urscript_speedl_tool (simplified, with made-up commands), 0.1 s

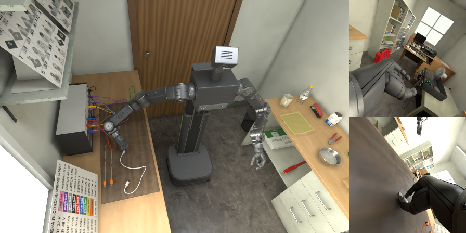R -260 1262 739, 6 89 -45, 88 -26 -39, 4, tips 12 27 104, 13 52 105, 6 37 62, -8 34 55, -18 33 50. L 571 1079 561, -62 37 -69, -77 -11 63, 13, tips 13 -21 104, 13 -57 105, 5 -36 63, -8 -34 55, -18 -33 50. Base. Camera 1282, 6 76 65, 100 -8 0

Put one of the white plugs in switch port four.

right: speedl(in_tool([0.005, 0.004, 0.005, 0.55, -0.02, -0.24]), a=5)
right: rq_move(255)
right: set_thumb([0.002, -0.019, 0.003])
right: set_index([0.002, 0.015, 0.004])
right: set_middle([0.000, 0.000, 0.000])
right: set_ring([0.000, 0.000, 0.000])
right: set_little([0.004, 0.000, -0.010])
left: speedl(in_tool([0.000, 0.000, 0.000, 0.00, 0.00, 0.00]), a=5)
left: rq_move(213)
left: set_thumb([0.000, 0.000, 0.000])
left: set_index([0.000, 0.000, 0.000])
left: set_middle([0.000, 0.000, 0.000])
left: set_ring([0.000, 0.000, 0.000])
left: set_little([0.000, 0.000, 0.000])
set_base([0.000, 0.000, 0.00])
